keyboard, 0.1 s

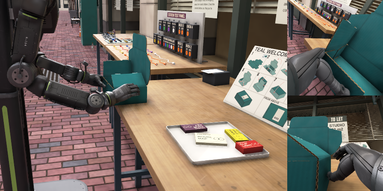R -53 372 1285, 45 36 82, 72 -68 -10, 46, tips 10 9 103, 18 67 105, 3 68 106, -11 68 102, -23 70 92. L -169 390 1477, 87 40 -28, -26 -10 -96, 81, tips 13 20 98, 18 -100 97, 4 -100 99, -10 -99 97, -24 -96 80. Base. Camera 1236, 0 29 96, 100 -1 0

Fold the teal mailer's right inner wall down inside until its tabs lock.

R> a1 r1 w1 k2 q2 l3 z3
